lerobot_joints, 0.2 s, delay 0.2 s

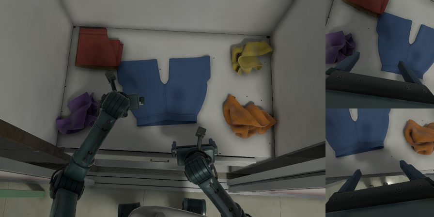R joints 5 8 -37 129 -9 -105 29, 376 -94 878, 49 -2 -87, 8 -99 7, 110. L joints 32 13 -30 101 17 -106 38, 513 138 899, 33 1 -94, 10 -99 3, 110. Torso joints 426. Base. Camera 206 15 1916, 27 -1 -96, 1 -100 1
{"right_j1.pos": 5.0, "right_j2.pos": 8.4, "right_j3.pos": -37.2, "right_j4.pos": 128.7, "right_j5.pos": -9.4, "right_j6.pos": -105.1, "right_j7.pos": 28.7, "right_grip.pos": 100, "left_j1.pos": 32.3, "left_j2.pos": 12.7, "left_j3.pos": -29.5, "left_j4.pos": 101.0, "left_j5.pos": 17.4, "left_j6.pos": -105.9, "left_j7.pos": 38.1, "left_grip.pos": 100, "t1.pos": 426.0, "forward.pos": 0.0, "left.pos": 0.0, "turn_left.pos": 0.0}

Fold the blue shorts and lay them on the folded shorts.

{"right_j1.pos": 5.0, "right_j2.pos": 8.4, "right_j3.pos": -37.2, "right_j4.pos": 128.7, "right_j5.pos": -9.4, "right_j6.pos": -105.1, "right_j7.pos": 28.7, "right_grip.pos": 100, "left_j1.pos": 32.3, "left_j2.pos": 12.7, "left_j3.pos": -29.5, "left_j4.pos": 100.9, "left_j5.pos": 17.4, "left_j6.pos": -105.9, "left_j7.pos": 38.1, "left_grip.pos": 100, "t1.pos": 426.0, "forward.pos": 18.8, "left.pos": 1.6, "turn_left.pos": -0.6}
